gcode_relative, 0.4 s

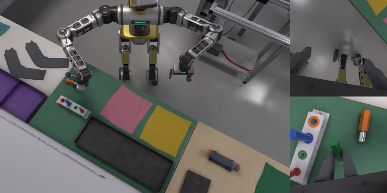R 484 -409 97, 1 -43 -90, -100 -1 0, 17. L 453 244 195, 0 0 -100, 0 -100 0, 110. Base. Camera 1050 -33 1382, -37 4 -93, 2 100 4

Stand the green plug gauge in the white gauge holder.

T1 G91 G1 X40.3 Y-4.8 Z7.2 A-11.7 B-0.4 C11.6 S0.0
